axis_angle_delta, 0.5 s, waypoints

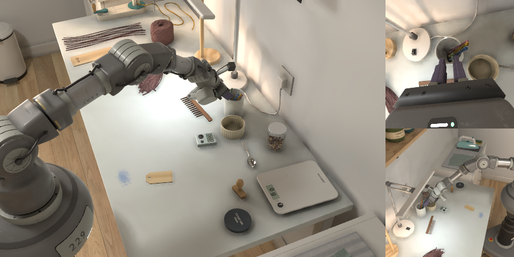R 307 732 123, 25 58 -77, 81 -57 -17, 20. Camera 710 -461 1127, -30 66 -68, 92 39 -2

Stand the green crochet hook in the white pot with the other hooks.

position: -0.8 -1.8 2.0; rotation: 0.23 0.60 -0.77 0.1; gripper: 6.0
